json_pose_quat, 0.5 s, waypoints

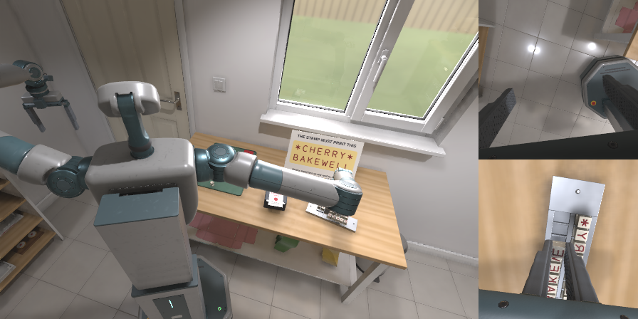R 120 -812 66, 0 -1 -100, 79 -61 0, 18. L 475 439 457, 0 0 -100, 0 -100 0, 128. Base. Camera -543 -174 1112, 72 -16 -67, -18 -98 4
{"right": {"position": [0.120, -0.812, 0.066], "rotation": [0.002, 0.898, 0.440, -0.002], "gripper": 0.018}, "left": {"position": [0.475, 0.439, 0.457], "rotation": [0.000, -1.000, 0.000, 0.001], "gripper": 0.128}, "base": [0.000, 0.000, 0.000]}

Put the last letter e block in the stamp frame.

{"right": {"position": [0.120, -0.812, 0.045], "rotation": [0.000, 0.899, 0.439, 0.003], "gripper": 0.000}, "left": {"rotation": [0.000, -1.000, 0.000, 0.000]}}
